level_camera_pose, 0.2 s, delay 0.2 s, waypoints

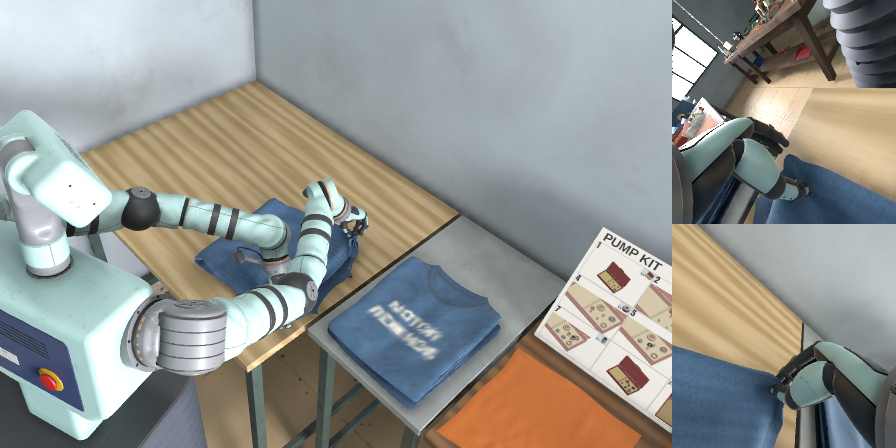R 93 1106 1114, 0 100 0, 88 0 48, 1, tips 13 35 103, 16 47 105, 4 48 105. L -80 1145 879, -2 100 7, -36 -7 93, 50, tips 13 -8 105, 18 -71 106, 4 -71 105. Base. Camera 1174, 3 69 72, 100 -5 0
R523777528500600500588500548001t500500500i500500500m500500500 L480786470498600507464493593050t500500500i500500500m500500500 B500500500

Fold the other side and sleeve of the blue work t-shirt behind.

R523776528500600500588500547000t502514494i500488495m500495498 L480787470498600507464493593050
